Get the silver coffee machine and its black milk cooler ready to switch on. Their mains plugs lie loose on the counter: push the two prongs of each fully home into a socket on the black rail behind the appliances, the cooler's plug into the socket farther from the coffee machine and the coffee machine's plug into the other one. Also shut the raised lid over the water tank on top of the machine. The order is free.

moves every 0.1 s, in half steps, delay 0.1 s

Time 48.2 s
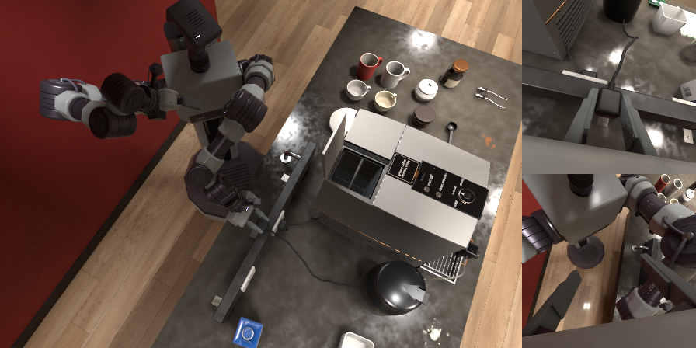C566 R445705394533585542594467493104e371683388 L506785328562571467453500412035e491703393

hold
hold
hold
hold
L496490504500502500507
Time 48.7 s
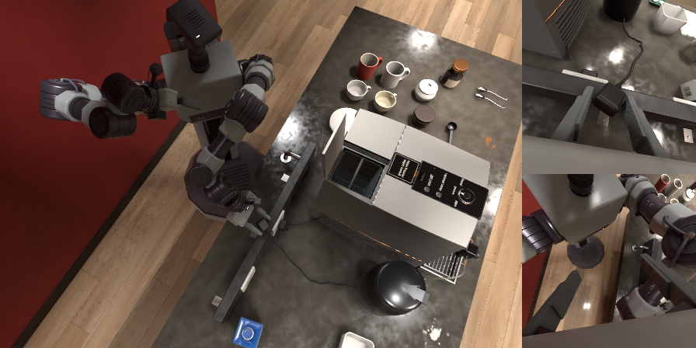C566 R445705394532585542594468493104e371683388 L506786328561572467453499412050e492703393

L487476510499502499500
L483472512496510496513
L489480509489524492500
L497492503483536489510e517472517
L504498499480542486500
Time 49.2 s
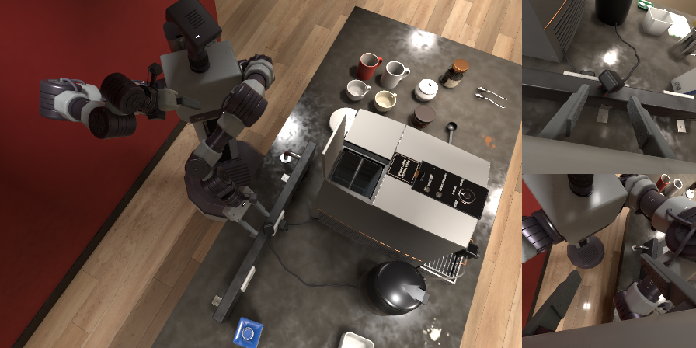C566 R445705394533585542594467493104e371683388 L503782329560568458444498417066e492700395

L504498499480542486507
L501500499480542486500
L499500499480544486500
L497500500480544486500
L497498503480542486500
